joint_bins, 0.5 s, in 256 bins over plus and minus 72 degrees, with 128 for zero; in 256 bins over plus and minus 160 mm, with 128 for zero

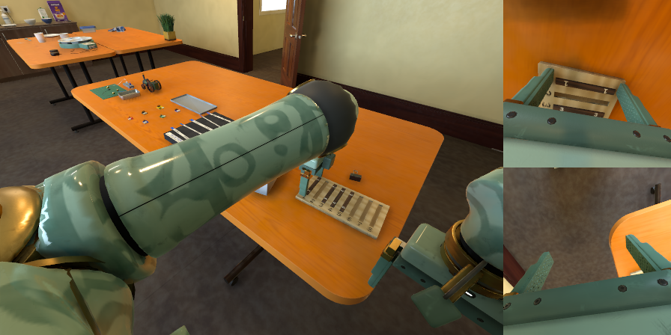R joints 117 14 -94 108 -113 104 -119, 438 -2 887, 0 -1 -100, 0 100 -1, 110. L joints 117 -11 136 57 34 72 48, 665 319 762, 1 -1 -100, 98 18 0, 95. Torso joints 182. Camera 197 64 1224, 52 58 -63, 75 -66 0

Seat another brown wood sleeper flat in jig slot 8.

128 128 128 128 128 128 128 255 137 126 120 139 128 136 102 128 129
